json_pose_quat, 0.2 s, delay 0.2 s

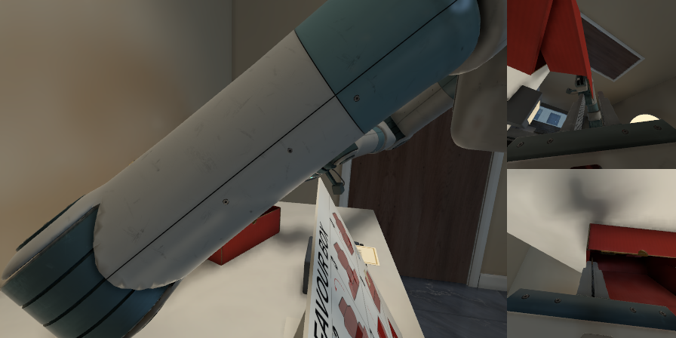R 574 -115 107, 76 1 -64, 2 100 4, 2. L 536 103 204, -21 -96 17, 61 0 79, 32. Base. Camera 62 590 393, 61 -76 -23, -77 -63 2
{"right": {"position": [0.574, -0.115, 0.107], "rotation": [0.421, 0.015, 0.907, 0.013], "gripper": 0.002}, "left": {"position": [0.536, 0.103, 0.204], "rotation": [0.694, 0.631, 0.136, -0.319], "gripper": 0.032}, "base": [0.000, 0.000, 0.000]}

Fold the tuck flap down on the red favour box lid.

{"right": {"rotation": [0.423, 0.016, 0.906, 0.015], "gripper": 0.000}, "left": {"position": [0.533, 0.086, 0.207], "rotation": [0.695, 0.633, 0.130, -0.314], "gripper": 0.000}}
